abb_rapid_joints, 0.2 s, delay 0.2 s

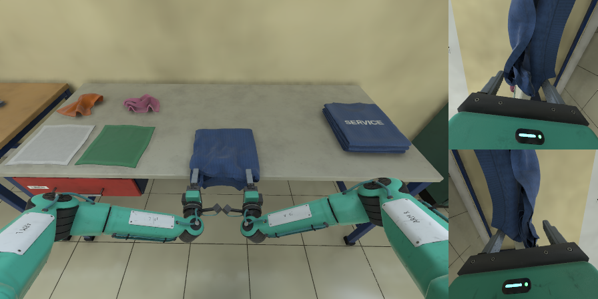R joints 58 24 -118 92 -38 -87 34, 614 -97 805, 100 1 -4, 4 1 100, 84. L joints 52 28 -110 93 -43 -83 31, 616 110 806, 100 -1 -4, -4 -1 -100, 84. Torso joints 683. Base. Head 0 46. Camera 136 0 1475, 69 0 -72, 0 -100 0
T_ROB_R: MoveAbsJ [57.7,23.9,-118.1,92.2,-37.8,-87.1,34.0], vmax, fine, tool0;
T_ROB_R: g_MoveTo 84.1;
T_ROB_L: MoveAbsJ [52.1,27.7,-109.7,92.7,-43.3,-82.5,31.1], vmax, fine, tool0;
T_ROB_L: g_MoveTo 83.7;
Set_torso [683.3];
Set_base [0.0,0.0,0.0];
Set_head [-0.1,45.8];

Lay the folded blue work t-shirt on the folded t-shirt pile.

T_ROB_R: MoveAbsJ [58.2,24.5,-117.7,93.8,-37.9,-87.5,33.6], vmax, fine, tool0;
T_ROB_R: g_MoveTo 66.1;
T_ROB_L: MoveAbsJ [53.4,28.1,-110.3,94.4,-42.3,-83.1,30.3], vmax, fine, tool0;
T_ROB_L: g_MoveTo 65.7;
